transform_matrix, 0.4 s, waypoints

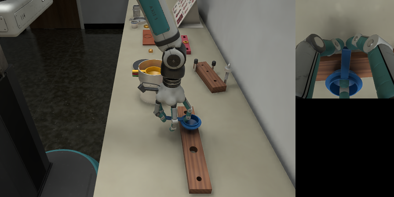R 597 -78 824, -3 0 -100, 87 49 -3, 72, tips 0 -16 146, 16 -5 147, 32 44 146, -37 50 147, -53 -17 146. Base. Camera 526 -740 1413, 0 80 -61, 100 0 0
matrix: -0.488 0.872 -0.030 0.597 0.873 0.488 0.002 -0.078 0.017 -0.025 -1.000 0.824; gripper: 0.072; thumb: 0.000 -0.016 0.146; index: 0.016 -0.005 0.147; middle: 0.032 0.044 0.146; ring: -0.037 0.050 0.147; little: -0.053 -0.017 0.146
base: 0.000 0.000 0.000

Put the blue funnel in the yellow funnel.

matrix: -0.487 0.873 -0.031 0.597 0.873 0.487 0.002 -0.068 0.017 -0.026 -1.000 0.884; gripper: 0.059; thumb: 0.000 -0.012 0.145; index: 0.005 0.000 0.141; middle: 0.032 0.045 0.146; ring: -0.026 0.035 0.146; little: -0.053 -0.017 0.147
base: 0.000 -0.001 0.000
